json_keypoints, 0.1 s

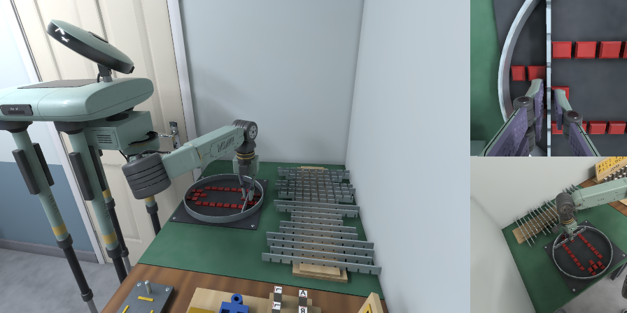R 602 43 913, 0 0 -100, -100 -1 0, 12. Base. Camera 801 -771 1444, -26 87 -41, 97 25 -7
{"arm": {"points": [602.0, 42.3, 1033.5, 618.4, 42.7, 913.5, 586.4, 42.3, 913.4]}, "base": [0.0, 0.0, 0.000]}

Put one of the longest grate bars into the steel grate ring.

{"arm": {"points": [602.1, 42.3, 1039.0, 618.4, 42.9, 919.0, 586.5, 42.2, 918.9]}}
